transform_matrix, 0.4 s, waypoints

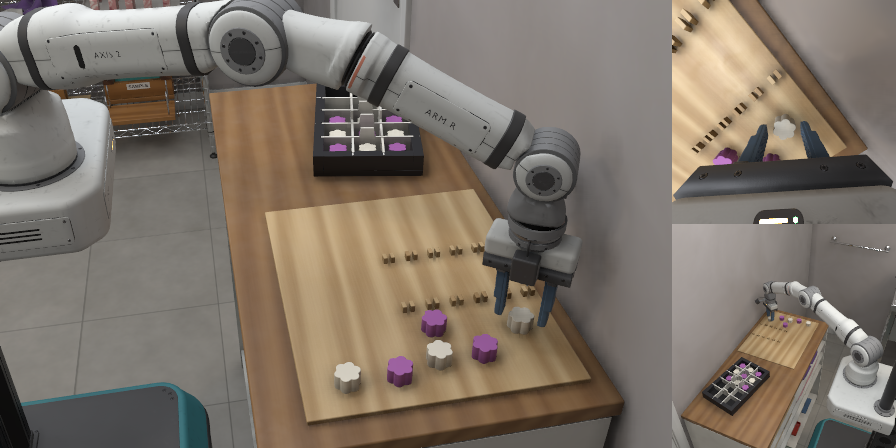R 711 -367 38, 0 0 -100, 81 -59 0, 46. Base. Camera 325 -1080 723, 15 80 -57, 98 -19 -1
matrix: 0.591 0.807 -0.001 0.711 0.807 -0.591 0.001 -0.367 0.000 -0.002 -1.000 0.038; gripper: 0.046
base: 0.000 0.000 0.000

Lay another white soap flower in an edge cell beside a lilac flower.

matrix: 0.597 0.803 0.001 0.712 0.803 -0.597 -0.002 -0.367 -0.001 0.002 -1.000 0.039; gripper: 0.027
